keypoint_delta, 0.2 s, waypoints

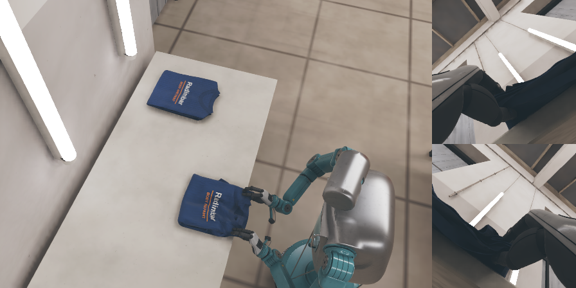R 206 1691 874, -99 4 17, -4 -100 0, 3, tips 15 32 125, 21 51 126, 1 51 125. L 153 1692 686, -93 4 37, 4 100 -2, 3, tips 15 -33 125, 21 -52 126, 3 -49 127. Base. Camera 1726, 3 83 56, 100 -4 0

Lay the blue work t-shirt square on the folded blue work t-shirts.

R499488501500502499499511499t506543478i497472485m504487493 L499490500499498501499507501t505458478i498526486m502515491 B500500500
